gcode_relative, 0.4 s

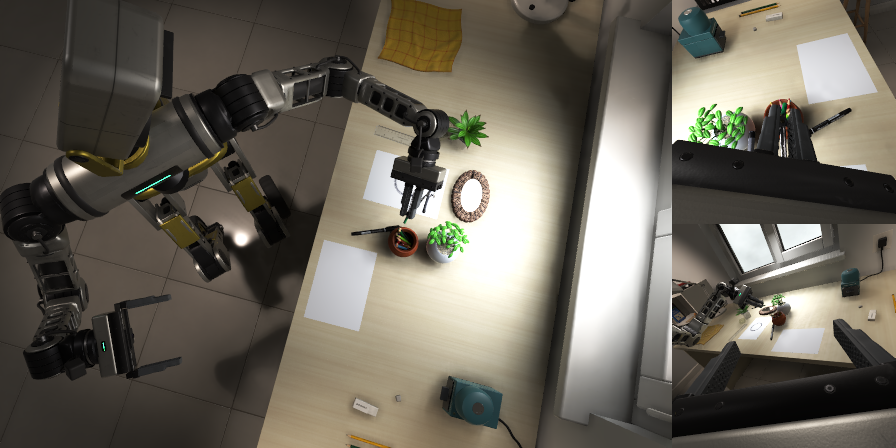R 367 -110 1031, 30 94 -16, 94 -32 -14, 110. L 387 443 891, 61 -56 -56, -79 -49 -37, 11. Camera 481 195 1803, -17 9 -98, 50 86 0

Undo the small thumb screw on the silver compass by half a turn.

T1 G91 G1 X21.0 Y19.4 Z-1.1 A-3.3 B8.9 C-3.3 S32.9
T2 G91 G1 X14.7 Y-53.0 Z6.0 A6.9 B-6.6 C-13.6 S5.4
